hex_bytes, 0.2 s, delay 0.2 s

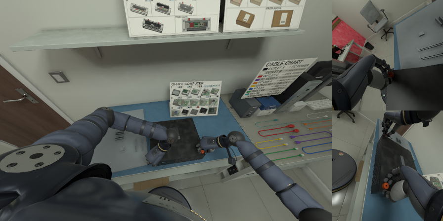R 226 680 250, 1 100 0, -97 1 25, 21, tips 12 28 124, 24 65 125, 6 65 125, -10 40 60, -21 40 54. L -73 680 206, 0 100 -1, 83 0 55, 8, tips 13 -35 124, 24 -63 125, 6 -53 124, -10 -43 55, -22 -42 51. Base. Camera 788, 0 76 65, 100 0 0

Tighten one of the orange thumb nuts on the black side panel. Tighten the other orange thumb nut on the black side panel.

800800800800800800C1080C7FE80080080080080080080080080880E800800800800800800800800800F1180880F8007FC7F280680080080080180E81E80A80E81F800800800
